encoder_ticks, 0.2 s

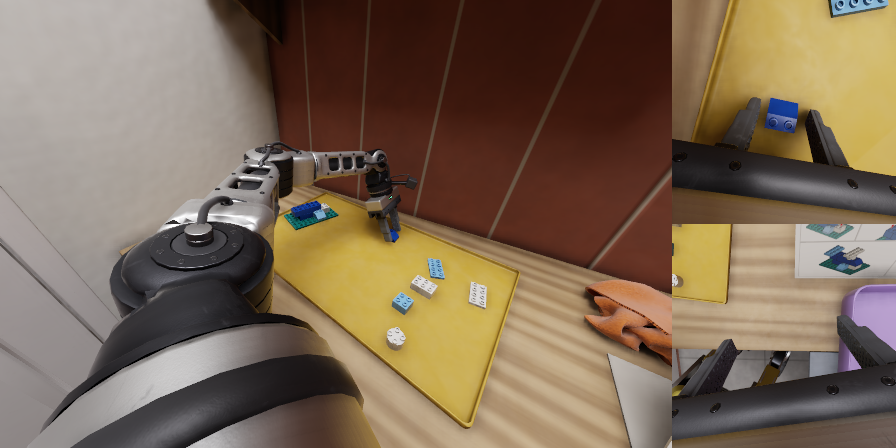R joints -23 141 56 129 -53 58 33, 327 -91 247, 27 22 -94, 64 -77 0, 110. L joints 79 71 -87 64 -67 75 -76, 481 482 28, 18 -36 -92, -90 -44 -1, 50. Torso joints 326. Base. Head 62 34. Camera 81 78 419, 39 74 -56, 88 -47 0
1790,3658,2689,3518,1449,2706,2420,110,2952,2859,1053,2772,1289,2899,1178,50,326,0,0,2048,2755,2432

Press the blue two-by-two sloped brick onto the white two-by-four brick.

1790,3658,2689,3518,1449,2706,2420,110,2949,2858,1052,2772,1290,2896,1177,50,326,0,0,2048,2755,2432
